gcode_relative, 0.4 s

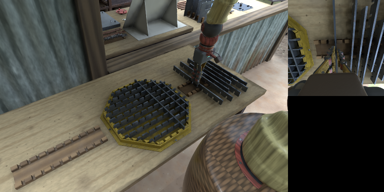R 533 -264 49, 0 0 -100, 10 -100 0, 5. Base. Camera 13 376 662, 61 -38 -69, -50 -86 3

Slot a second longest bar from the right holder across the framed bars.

G91 G1 X-0.5 Y3.0 Z36.1 A0.1 B0.1 C0.0 S0.0
